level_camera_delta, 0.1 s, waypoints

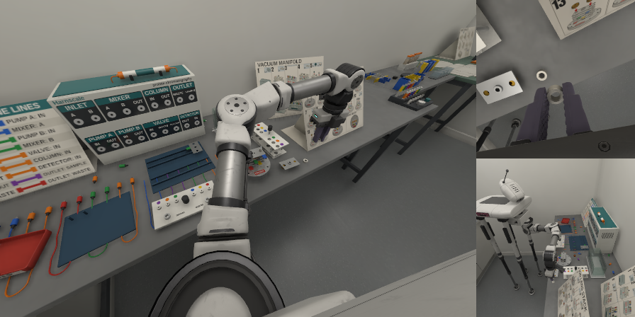R 316 389 492, -1 100 0, 96 1 27, 17. Base. Camera 505, 0 71 70, 100 0 0

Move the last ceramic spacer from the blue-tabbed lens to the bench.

R514597503500505499483 B500500500
